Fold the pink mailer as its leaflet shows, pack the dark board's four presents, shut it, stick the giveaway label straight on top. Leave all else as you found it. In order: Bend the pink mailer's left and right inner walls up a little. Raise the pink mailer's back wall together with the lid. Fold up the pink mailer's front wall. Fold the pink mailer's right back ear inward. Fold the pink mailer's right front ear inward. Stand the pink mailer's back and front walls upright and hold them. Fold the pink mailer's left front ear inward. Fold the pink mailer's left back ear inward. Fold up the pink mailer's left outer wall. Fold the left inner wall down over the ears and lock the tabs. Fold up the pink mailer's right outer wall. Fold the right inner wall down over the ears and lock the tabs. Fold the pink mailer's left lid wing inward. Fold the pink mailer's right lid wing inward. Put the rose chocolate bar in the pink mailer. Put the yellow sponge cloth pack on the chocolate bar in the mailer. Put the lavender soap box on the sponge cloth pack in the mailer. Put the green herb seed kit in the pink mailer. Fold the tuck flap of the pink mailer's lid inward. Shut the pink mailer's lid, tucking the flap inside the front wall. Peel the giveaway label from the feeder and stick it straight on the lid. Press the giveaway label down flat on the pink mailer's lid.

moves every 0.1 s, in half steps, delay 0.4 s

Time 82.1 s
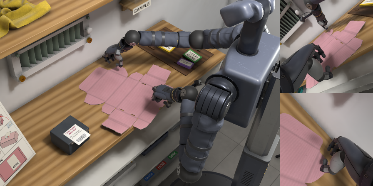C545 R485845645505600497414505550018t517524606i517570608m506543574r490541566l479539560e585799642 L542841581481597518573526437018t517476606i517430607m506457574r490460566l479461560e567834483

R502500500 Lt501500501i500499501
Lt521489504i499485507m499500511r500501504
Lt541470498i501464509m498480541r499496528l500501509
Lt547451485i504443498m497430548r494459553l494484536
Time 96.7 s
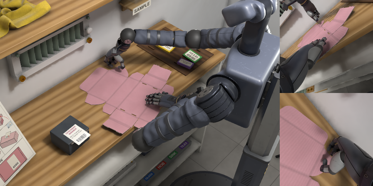C545 R489848642521597488416525549018t517524606i517569607m506543574r490541566l479539559e579796638 L549859583487598512576518437027t555396574i527360601m505349604r483359602l460377585e519813501

R496504509495498493500 L501488492483498481500r502502502
R497510506497500495500 L508474479483494481500i500501501m499516512
R497516504497500495500 L518470457484484477500i500495496m498513510r499496496e499500496
R498516502499500496500 L526472438482474474500i500492493m498505504r498492492e508508487
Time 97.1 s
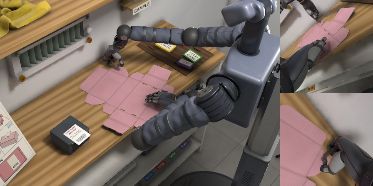C545 R488847645528595484418532547018t517524606i517569607m506543574r490541566l479539559e575792637 L548856583490599509576514437023t555396574i527365605m504353608r483363606l460377585e518812502

R498510498 L529472430482470474500i500493493m498503502e517516483
L531472431484470477500i500495495m499497498r499494494e499498496
L531474434486472479500i500496495m500490492e452448528
R502502502 L524486446487476483500m501484486e436424539
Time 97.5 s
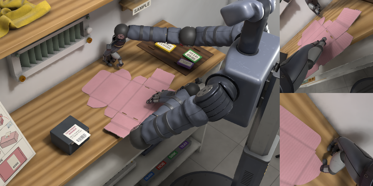C545 R487850646532593481419537546018t517524606i517569607m506543574r490541566l479539559e572790635 L551850577500600501582500443018t555396574i527364605m505363617r484362605l460377585e517811502

L513512464490484490500m501487487e457444524
L508530481i500501500e482474509
Ri500501501 L503526493i500501500m500497496e494492501
L502516498i500497496m500499499e498500498
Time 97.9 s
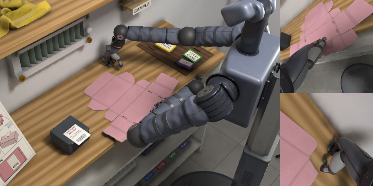C545 R487850646532593482419537546018t517524606i517569607m506543574r490541566l479539559e571789633 L558845563517598493591482462024t555396574i527358598m503358613r482355598l460377585e515808503

L500512500e501502496
L500512500m500501502e497502495
Lm500501501e499502496
hold
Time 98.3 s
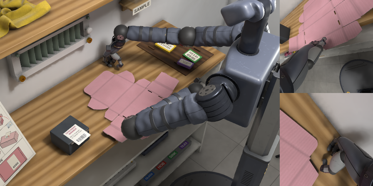C545 R487850646532593482419537546018t517524606i517570608m506543574r490541566l479539559e571789634 L559849559520598490592478467027t555396574i526361603m504346601r482355597l460377585e510801506

Li500501500
Li500497496
Lm500501502
hold
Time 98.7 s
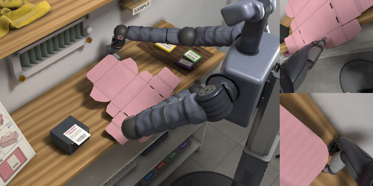C545 R487850646532593482419537546018t517524606i517570608m506543574r490541566l479539559e571789634 L559851559519598490592479467028t555396574i526359601m504346601r482355597l460377585e510801506

R500500498
R503498496
Li500501500m499500500
R502500498 Li501497496
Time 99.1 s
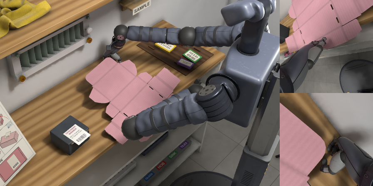C545 R487850646532593482419537546018t517524606i517570608m506543574r490541566l479539559e571789634 L559851559519598490592479467028t555396574i526360601m504346602r482355597l460377585e510802506

hold
hold
R497468495497506495500
R498436491495512493500 Li500497496
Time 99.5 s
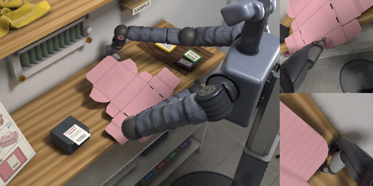C545 R488850645532593482419537546018t517524606i517570608m506543574r490541566l479539559e571790634 L559851559519598490592479467028t555396574i526361602m504346602r482355597l460377585e510802506

R501422486495510493500 Li500501500
R509430483494506491500 Li500497496m501500500
R514436478492504488500 Li500497496
R519442477492502486500
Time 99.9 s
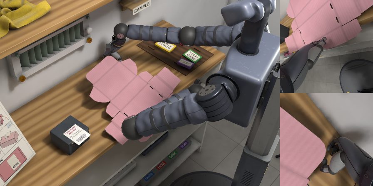C545 R488843644534592478422540549018t517524606i517570608m506543574r490541566l479539559e570787635 L559851559519598490592479467029t555396574i527359600m504346602r482355597l460377585e510802506

R521462475492500486500
R523480474491498484500
R533500467486498479500
R540510461484500477500 Lm500500499
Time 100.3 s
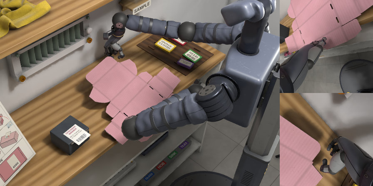C545 R490831640538588473427547550018t517524606i517570608m506543574r490541566l479539559e570784636 L559851559519598490592479467028t555396574i526360601m504346601r482355597l460377585e510802506

R540514463487500481500e509510506
R532508469492500486500e512506512 Lm500501500
R521504484495500493500e508502512 Lm500501501
Lm500500501
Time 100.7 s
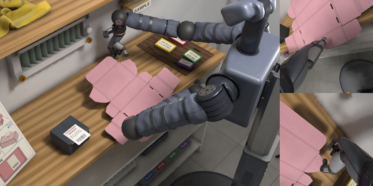C545 R497827634550580467433560545018t517524606i517570608m506543574r490541566l479539559e569783635 L559851559519598490592479467028t555396574i526360601m505346601r482355597l460377585e510802506

hold
Lm500502502
L498500500
R500502498 L498494500
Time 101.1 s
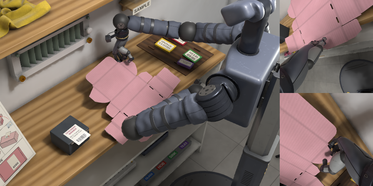C545 R503828628556574463438567541018t517524606i517570608m506543574r490541566l479539559e571785637 L559851559519598490592479467028t555396574i526360601m504346601r482355597l460377585e510802506

R505502497 L500488500m500502502
Re505498507 L500478500500500498500m500500501e488484512
L500470500500500498500m500499499e481468523
L500466500e479462527
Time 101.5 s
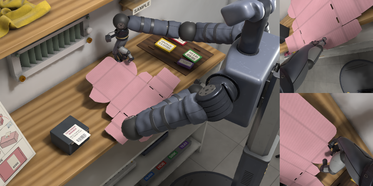C545 R503828628556574463438567541018t517524606i517570608m506543574r490541566l479539559e571784637 L559850559519598490592479467028t555396574i526360601m505347602r482355597l460377585e510801506

L499470504500500502500e487472524
L498482522506504511500e502486535
L497496540512508521500e510494547
L494508542514510523500e510494545
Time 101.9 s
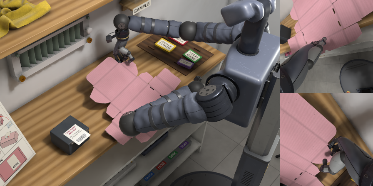C545 R503828628556574463438567541018t517524606i517570608m506544574r490541566l479539559e571785638 L559845559520597491592478467028t555396574i526360601m504347602r482355597l460377585e508798508

L491512535512514523500
L487514524511522518500
L487516516508528514500
L485520505506528511500
